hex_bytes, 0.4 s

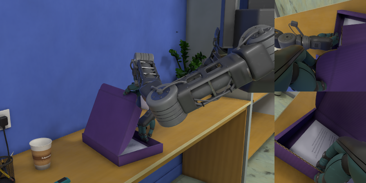R 45 591 1446, 1 100 0, -81 0 -59, 0, tips 14 40 124, 21 52 124, 6 52 125, -10 42 56. L -47 344 1358, -73 49 48, -69 -52 -51, 0, tips 15 -41 124, 23 -53 125, 4 -52 125, -10 -43 56. Base. Camera 1374, 0 24 97, 100 1 0

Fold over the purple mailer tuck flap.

800800800800800800FFF80080080080080080080080080080080080080A5257FC61C7F2AB3FFF800800800800800800800800800800800800800800800
